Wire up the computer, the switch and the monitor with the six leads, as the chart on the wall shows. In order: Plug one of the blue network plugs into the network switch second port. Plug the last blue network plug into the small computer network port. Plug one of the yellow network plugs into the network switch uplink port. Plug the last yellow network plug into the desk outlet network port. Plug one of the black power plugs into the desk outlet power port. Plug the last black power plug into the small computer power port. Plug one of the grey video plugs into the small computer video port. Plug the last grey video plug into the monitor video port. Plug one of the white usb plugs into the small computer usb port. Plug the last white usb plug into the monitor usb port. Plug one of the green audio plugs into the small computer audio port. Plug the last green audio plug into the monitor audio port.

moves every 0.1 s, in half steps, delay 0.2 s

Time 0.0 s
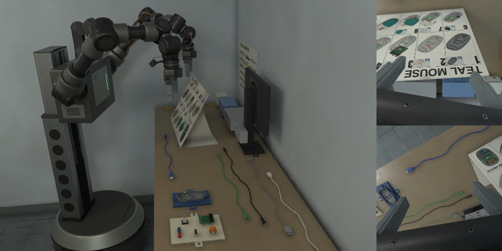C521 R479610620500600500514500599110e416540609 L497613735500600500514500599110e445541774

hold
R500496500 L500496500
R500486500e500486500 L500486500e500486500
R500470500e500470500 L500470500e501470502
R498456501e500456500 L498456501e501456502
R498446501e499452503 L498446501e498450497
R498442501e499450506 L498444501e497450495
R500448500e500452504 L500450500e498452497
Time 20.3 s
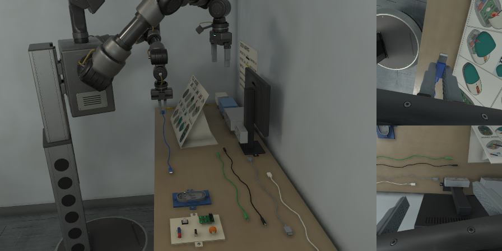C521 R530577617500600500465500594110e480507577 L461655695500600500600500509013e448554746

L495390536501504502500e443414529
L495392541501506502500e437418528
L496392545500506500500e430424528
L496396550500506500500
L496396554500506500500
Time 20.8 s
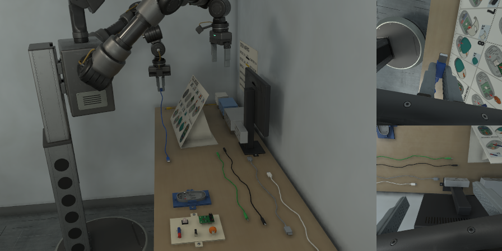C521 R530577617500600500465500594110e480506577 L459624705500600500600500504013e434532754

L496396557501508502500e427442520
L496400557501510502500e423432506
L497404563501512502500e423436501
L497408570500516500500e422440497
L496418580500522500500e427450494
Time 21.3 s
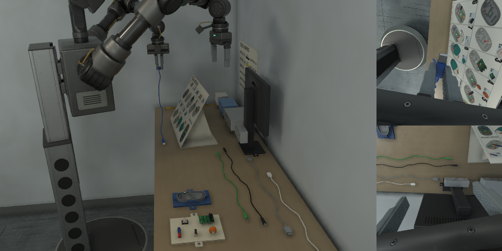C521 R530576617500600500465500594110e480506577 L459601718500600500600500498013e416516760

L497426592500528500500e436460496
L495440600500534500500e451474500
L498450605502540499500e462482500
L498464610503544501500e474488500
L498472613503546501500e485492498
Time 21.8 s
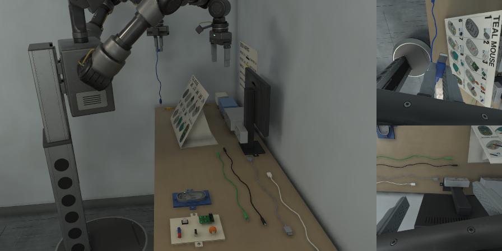C521 R530576617500600500465500594110e480506577 L458580741500600499597500474013e398505760

L499480614503548501500e493494497
L499484612502546499500
L499488600503542501500
L498490584503536501500
L499492562503528501500
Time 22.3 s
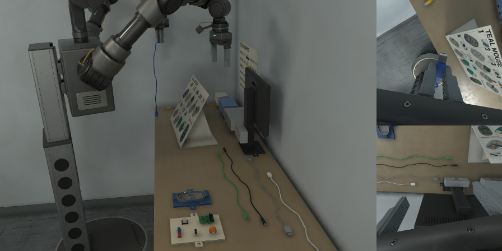C521 R530577617500600500465500594110e480506577 L458573768500600499579499439013e394503760

L501496542503518501500
L499500522503510501500
hold
L500500500
hold
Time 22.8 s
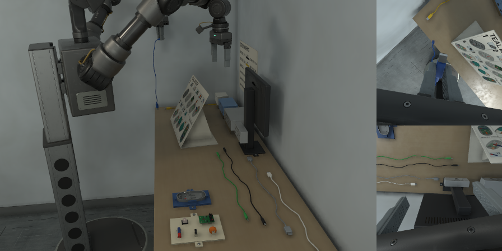C521 R530577617500600500465500594110e480506577 L458572780500600500567500426013e398505761

hold
B501500500
B510500500
B525500500
B540500500
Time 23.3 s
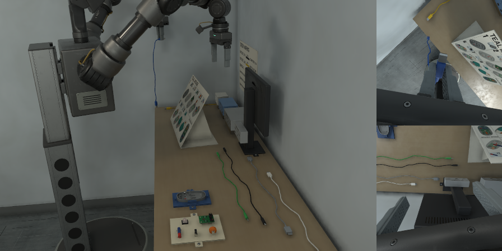C521 R530577617500600500465500594110e480506577 L458572780500600500567500426013e398505761

L515508505 B550500500
B554500500
B549500499
B540500499
B524500500
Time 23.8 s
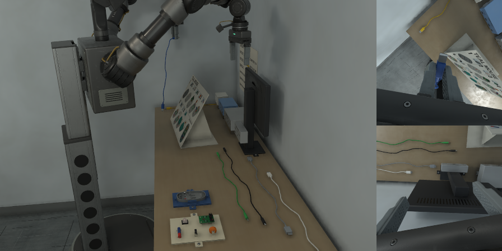C521 R553577625499600500465500594110e500507584 L482573789499600500567501426013e418505768

hold
hold
hold
hold
hold
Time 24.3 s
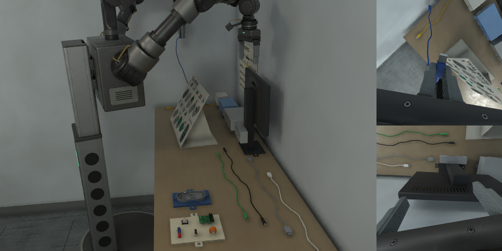C521 R560577628500600500465500594110e510506588 L489572791500600500567500426013e429505772

hold
hold
hold
hold
hold
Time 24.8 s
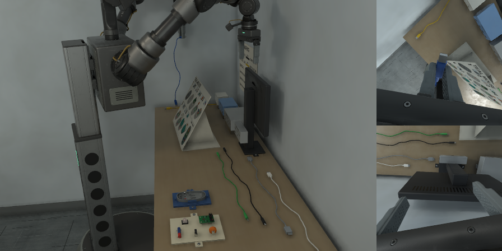C521 R560577628500600500465500594110e510506588 L489572791500600500567500426013e428505772

hold
hold
hold
hold
hold
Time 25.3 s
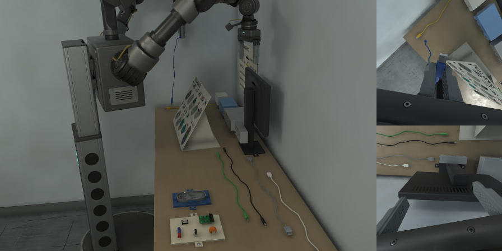C521 R560577628500600500465500594110e510506588 L489572791500600500567500426013e428505772

hold
hold
hold
hold
hold
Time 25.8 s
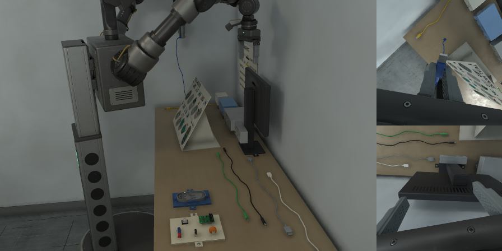C521 R560577628500600500465500594110e510506588 L488572791500600500567500426013e428505772

hold
hold
hold
hold
hold
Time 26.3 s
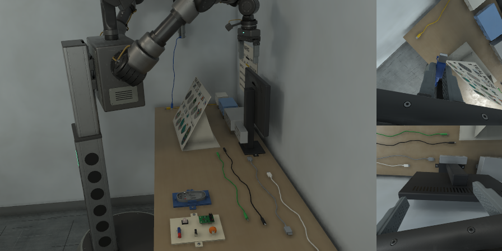C521 R560577628500600500465500594110e510506588 L488572791500600500567500426013e428505772

hold
hold
hold
hold
hold
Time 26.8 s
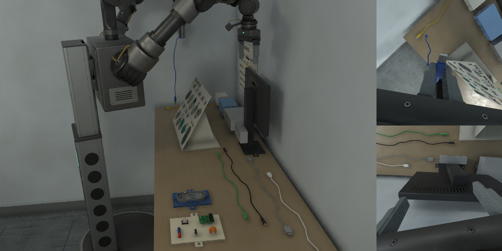C521 R560577628500600500465500594110e510506588 L488572791500600500567500426013e428505772

hold
hold
hold
hold
hold
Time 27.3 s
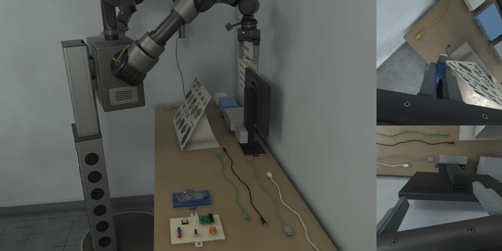C521 R560577628500600500465500594110e510506588 L488572791500600500567500426013e428505772

hold
hold
hold
hold
hold
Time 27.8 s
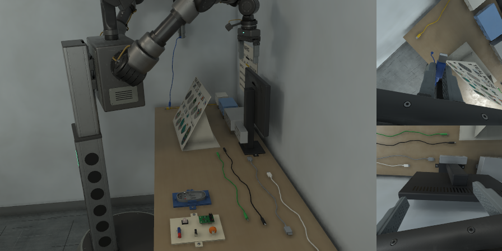C521 R560577628500600500465500594110e510506588 L488572791500600500567500426013e428505772

hold
hold
hold
hold
hold
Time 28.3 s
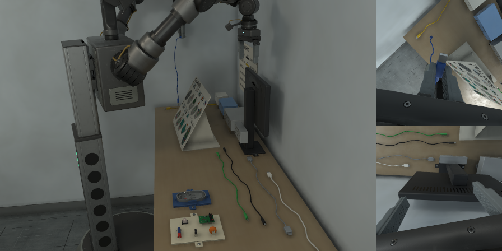C521 R560577628500600500465500594110e510506588 L488572791500600500567500426013e428505772

hold
hold
hold
hold
hold
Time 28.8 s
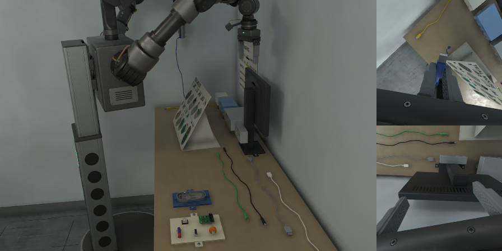C521 R560577628500600500465500594110e510506588 L488572791500600500567500426013e428505772

hold
hold
hold
hold
hold
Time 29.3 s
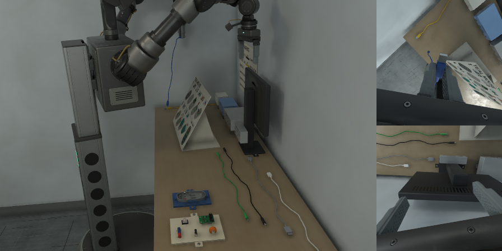C521 R560577628500600500465500594110e510506588 L488572791500600500567500426013e428505772

hold
hold
hold
hold
hold
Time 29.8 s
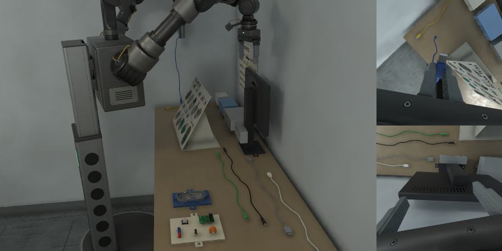C521 R560577628500600500465500594110e510506588 L488572791500600500567500426013e428505772

hold
hold
hold
hold
hold
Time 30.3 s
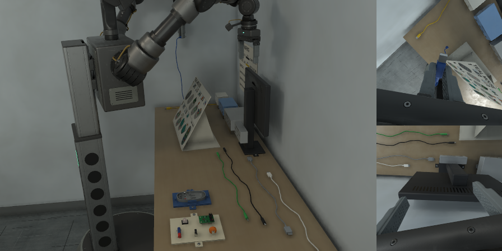C521 R560577628500600500465500594110e510506588 L488572791500600500567500426013e428505772

hold
hold
hold
hold
hold
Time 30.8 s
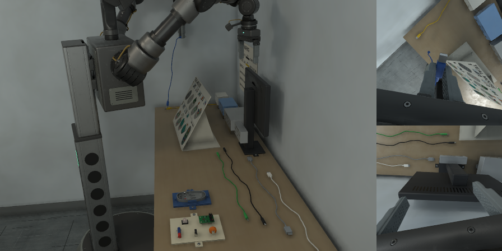C521 R560577628500600500465500594110e510506588 L488572791500600500567500426013e428505772

hold
hold
hold
hold
hold
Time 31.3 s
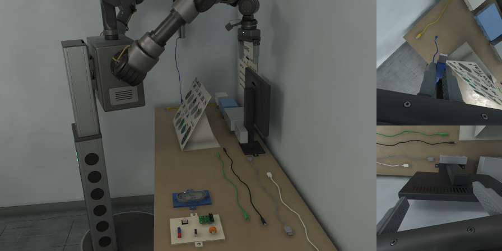C521 R560577628500600500465500594110e510506588 L488572791500600500567500426013e428505772

hold
hold
hold
hold
hold
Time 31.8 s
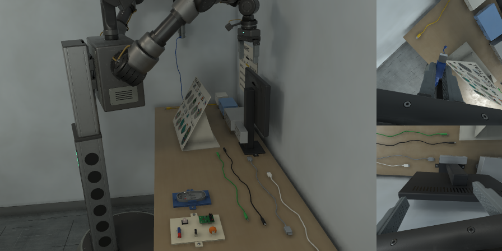C521 R560577628500600500465500594110e510506588 L488572791500600500567500426013e428505772

hold
hold
hold
hold
hold
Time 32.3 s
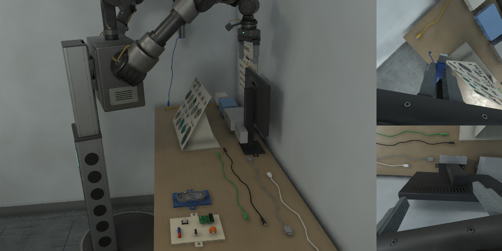C521 R560577628500600500465500594110e510506588 L488572791500600500567500426013e428505772

hold
hold
hold
hold
hold
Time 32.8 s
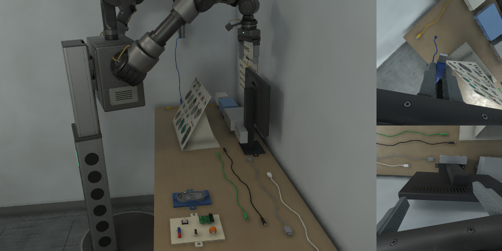C521 R560577628500600500465500594110e510506588 L488572791500600500567500426013e428505772

hold
hold
hold
hold
hold
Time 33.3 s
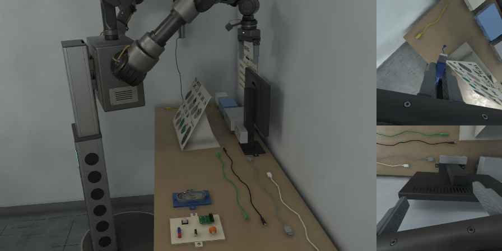C521 R560577628500600500465500594110e510506588 L488572791500600500567500426013e428505772

hold
hold
hold
hold
hold
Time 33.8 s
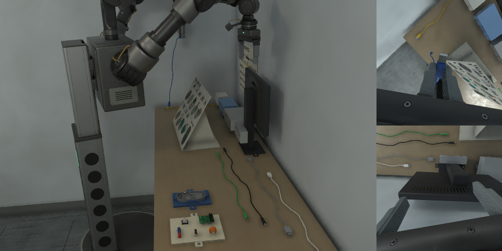C521 R560577628500600500465500594110e510506588 L488572791500600500567500426013e428505772

hold
L514514500500506500500
L531532500500514500500
L554558499500524500500
L572576497500530500500
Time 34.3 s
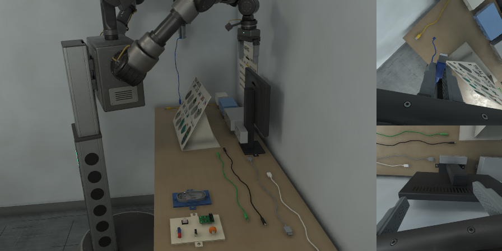C521 R560576628500600500465500594110e510506588 L490574791500600500565500424013e429506772

L581594494500532500500
L581600489501532497500
L572608483501528497500e563570514
L563612479501522497500e559576515
L552616477499512498500e552584519
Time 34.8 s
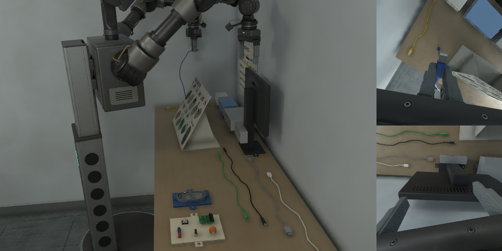C521 R560577628500600500465500594110e510506588 L508595789499600500544501410013e445516772

L543622475499504498500e545586519
L529624475501486497500
L515626474502470499500
L496620479500450500500e508592535
L480614484499438498500
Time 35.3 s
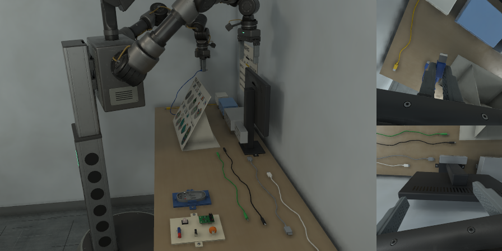C521 R560577628500600500465500594110e510507588 L518624783500600501543501410013e457536776

L473602491499430498500
L470592493500430500500
L474588493500434500500
L479588489502442499500
L486574490502456499500
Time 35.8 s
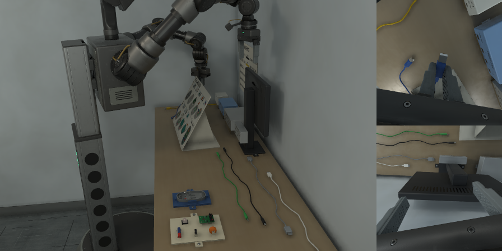C521 R560577628500600500465500594110e510506588 L513651780500600500583500445013e457556784

L493554493500470500500
L498528497
hold
hold
L499498498500500500500
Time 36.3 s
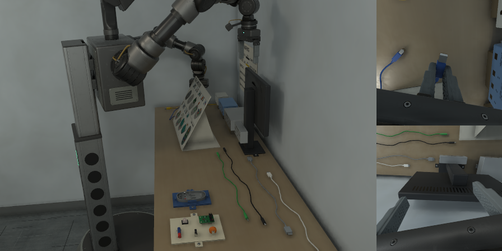C521 R560577628500600500465500594110e510506588 L511665778500600501596500471013e457568786

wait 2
B500500495
B500500481
L502498499 B500500463
R500500493 L504498495 B500500451
B500500450
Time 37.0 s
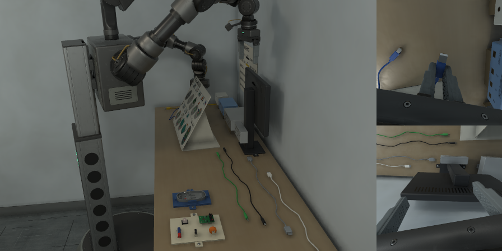C521 R559576625500600499467501594110e509506586 L514665776500600500595500469013e460568785

B500500459
B500500478
L497500507
R499498510 L495502508
hold
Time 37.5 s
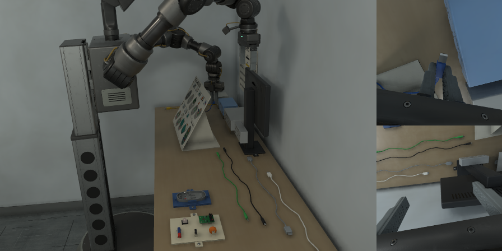C521 R555577600500600500482500598110e499506570 L532665757500600501589501455013e480568774

hold
hold
hold
hold
L499500503
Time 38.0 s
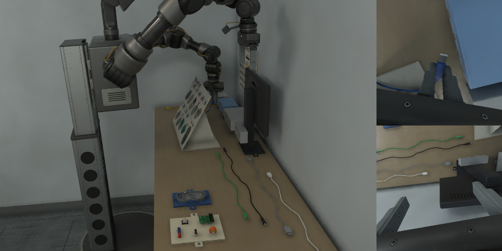C521 R555577602500600500481500598110e499506571 L532665758500600501589500455013e479568775

hold
hold
L500502496500490500500
L500506493500480500500
L501512490500466500500
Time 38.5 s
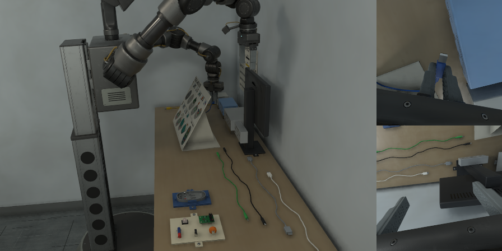C521 R555577602500600500481500598110e499506571 L532665758500600501589500455013e479568775

L500516486500454500500
L501520483500444500500
L502520480502438499500
L502520480502438499500
L500522481500438500500
